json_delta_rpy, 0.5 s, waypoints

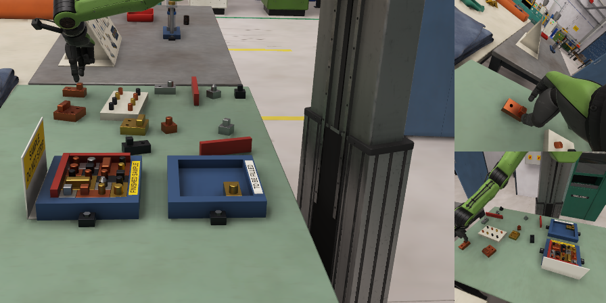R 368 -617 63, -2 -2 -100, -46 -89 3, 20, tips 15 22 124, 15 71 126, 6 43 74, -10 40 66. Base. Camera 685 1065 558, -38 -84 -39, -91 40 4

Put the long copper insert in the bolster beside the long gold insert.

{"arm": {"position": {"x": -0.2, "y": -1.2, "z": -12.0}, "rotation": {"roll": 0.4, "pitch": -0.5, "yaw": 0.0}, "grip": 0.14, "thumb": {"thumb_x": 0.1, "thumb_y": 5.1, "thumb_z": 0.2}, "index": {"index_x": 0.0, "index_y": -3.2, "index_z": -0.4}, "middle": {"middle_x": -0.1, "middle_y": -0.2, "middle_z": -0.1}, "ring": {"ring_x": 0.0, "ring_y": 0.0, "ring_z": 0.2}}}
